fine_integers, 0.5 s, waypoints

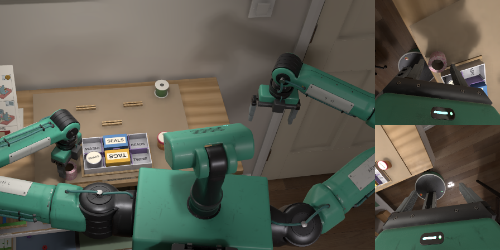R 452 -216 304, 0 0 -100, 0 -100 0, 110. L 385 394 65, -1 0 -100, 94 -35 -1, 68. Base. Camera -623 136 1570, 63 -6 -78, 3 -99 10
45159,-21620,30399,31409,-2,-38,11000,38459,39423,6451,-25707,-17910,92,6813,0,0,0

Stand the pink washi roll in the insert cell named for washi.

45184,-21620,30386,31412,-2,-21,11000,38504,39465,5599,-25704,-17922,56,6813,-4,4,-4
